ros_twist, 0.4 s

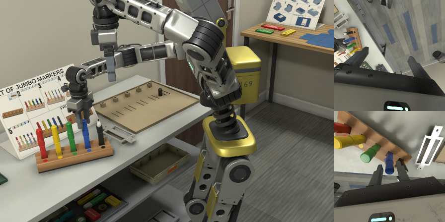R 533 -92 157, 0 -1 -100, -53 -85 0, 37. L 390 259 516, 0 0 -100, 0 100 0, 110. Base. Camera 361 1324 935, -10 -88 -47, -99 14 -4

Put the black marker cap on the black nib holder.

right_twist: {linear: {x: -0.022, y: -0.032, z: 0.067}, angular: {x: 0.00, y: 0.00, z: 0.00}}
right_gripper: {position: 0.037}
left_twist: {linear: {x: 0.000, y: 0.000, z: 0.000}, angular: {x: 0.00, y: 0.00, z: 0.00}}
left_gripper: {position: 0.110}
cmd_vel: {linear: {x: 0.000, y: 0.000}, angular: {z: 0.000}}
